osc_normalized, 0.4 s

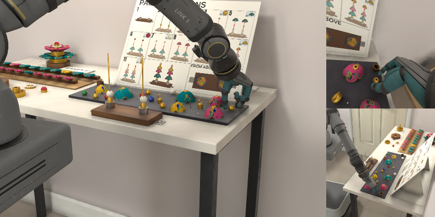R 578 -312 25, 21 23 -95, 67 -74 -3, 15, tips 13 20 104, 13 59 106, 5 36 62. Camera -422 -512 344, 88 35 -31, 36 -93 0

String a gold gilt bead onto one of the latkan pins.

[0.002, 0.002, -0.004, 0.000, 0.000, 0.000, 0.66, -0.003, 0.018, 0.000, 0.001, -0.023, -0.003, 0.000, 0.000, 0.000]
